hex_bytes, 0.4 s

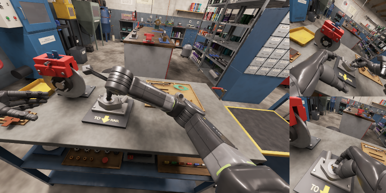R -140 337 400, -38 92 9, 8 -6 99, 1, tips 16 35 124, 17 57 125, 7 45 63, -10 43 56, -22 42 51. L -306 255 239, 86 37 36, 42 -9 -90, 96, tips 15 12 123, 21 -106 124, 4 -106 125, -13 -107 122, -28 -104 102. Base. Head -26 28. Camera 438, 6 62 78, 100 -9 0

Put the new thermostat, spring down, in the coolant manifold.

7DA7F5859800800800FE9800800800800800800800800800800800800800800800800800800800800800000800800800800800800800800800800800800800800800800800800800800
